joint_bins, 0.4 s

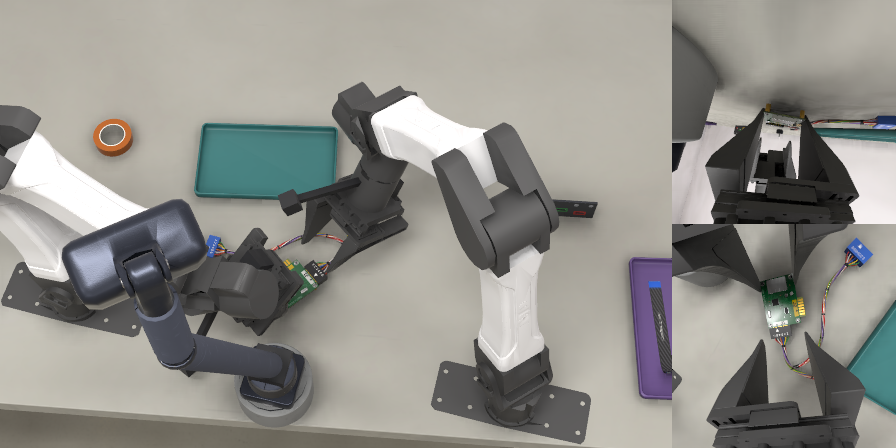R joints 45 14 114 56 64 82, 186 -12 51, -36 27 -90, 61 79 -1, 52. L joints 94 -14 148 19 126 46, 117 42 17, 56 -41 -72, 62 79 2, 49. Camera -443 -225 1396, 44 13 -89, 25 -97 -2

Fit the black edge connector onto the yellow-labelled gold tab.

129 130 147 105 126 130 150 128 128 128 128 128 128 132
